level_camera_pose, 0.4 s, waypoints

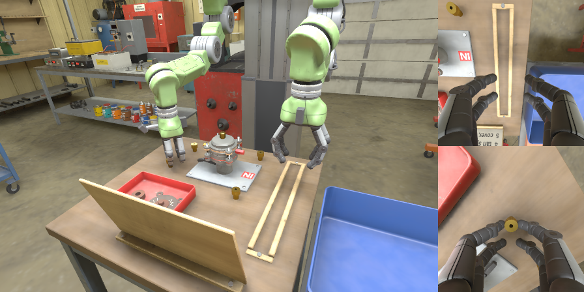R -166 402 686, 0 100 1, -35 0 94, 19, tips 19 -17 147, 18 18 147, -18 16 146, -18 -16 147. L 172 305 500, 0 100 0, 89 0 -45, 47, tips 18 30 147, 18 -32 147, -18 -32 147, -18 31 147. Base. Camera 1251, -3 47 88, 100 5 0
R458600421500600501465500594019t500500500i500500500m500500500r500500500 L543576375500600500589500455047t500500500i500500500m500500500r500500500 B500500500

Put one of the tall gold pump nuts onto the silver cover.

R459592421500600501465500594001t500517492i500476488m500477490r500523489 L543576375499600500589500454030t500492499i500511498m500511498r500490498 B501500500
